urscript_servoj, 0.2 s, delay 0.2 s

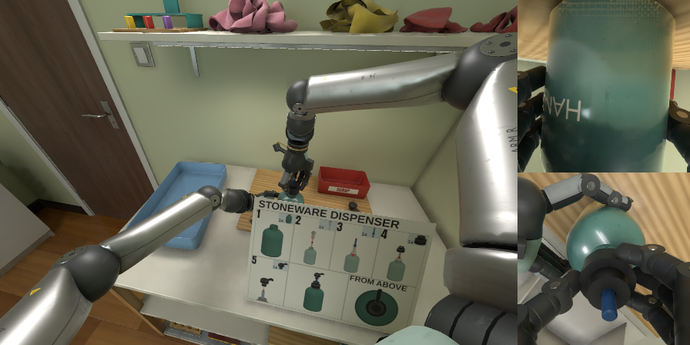R joints 130 39 -135 98 -70 27 -152, 551 -303 186, 0 -1 -100, 40 -92 0, 39, tips 0 -26 144, 23 19 145, 0 31 147, -23 22 145. L joints 67 1 -83 65 -32 14 -35, 550 -304 87, -3 -90 -43, 100 -3 -1, 88, tips 0 55 145, 23 -51 147, 0 -50 146, -23 -50 146. Torso joints 664. Base. Head -20 38. Camera 137 -31 624, 74 -27 -62, -34 -94 0
servoj([2.2721, 0.6874, -2.3493, 1.7175, -1.2159, 0.4703, -2.6475]) # right
rq_move(175) # right
set_thumb([0.000, -0.026, 0.144]) # right
set_index([0.023, 0.019, 0.145]) # right
set_middle([0.000, 0.031, 0.147]) # right
set_ring([-0.023, 0.022, 0.145]) # right
servoj([1.1636, 0.0108, -1.4480, 1.1293, -0.5596, 0.2443, -0.6162]) # left
rq_move(78) # left
set_thumb([0.000, 0.055, 0.145]) # left
set_index([0.023, -0.051, 0.147]) # left
set_middle([0.000, -0.050, 0.146]) # left
set_ring([-0.023, -0.050, 0.146]) # left
set_torso([0.664])
set_base([0.000, 0.000, 0.0000])
set_head([-0.3501, 0.6595])

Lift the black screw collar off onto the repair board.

servoj([2.2725, 0.6881, -2.3491, 1.7180, -1.2162, 0.4701, -2.6464]) # right
rq_move(205) # right
set_thumb([0.000, 0.000, 0.133]) # right
set_index([0.023, 0.012, 0.142]) # right
set_middle([0.000, 0.009, 0.140]) # right
set_ring([-0.023, 0.012, 0.143]) # right
servoj([1.1632, 0.0087, -1.4491, 1.1269, -0.5598, 0.2445, -0.6166]) # left
rq_move(0) # left
set_thumb([0.000, 0.075, 0.145]) # left
set_index([0.023, -0.101, 0.131]) # left
set_middle([0.000, -0.071, 0.147]) # left
set_ring([-0.023, -0.096, 0.135]) # left
set_base([0.000, 0.000, -0.0004])
set_head([-0.3472, 0.6611])
